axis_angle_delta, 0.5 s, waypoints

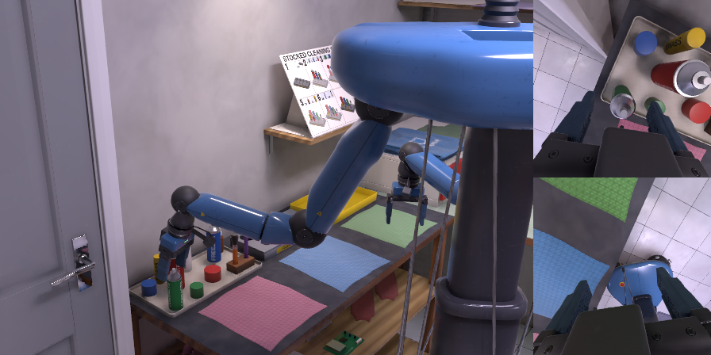R 526 69 140, 0 0 -100, 0 -100 0, 94. L 155 737 130, 9 24 -97, 94 -35 0, 75. Base. Camera -1204 334 938, 93 10 -36, 11 -99 0

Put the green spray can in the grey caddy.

right position: 0.1 -0.1 -4.6
left position: 0.0 0.0 -4.6; rotation: 0.75 0.09 -0.65 0.1
base: 0.0 0.0 0.0
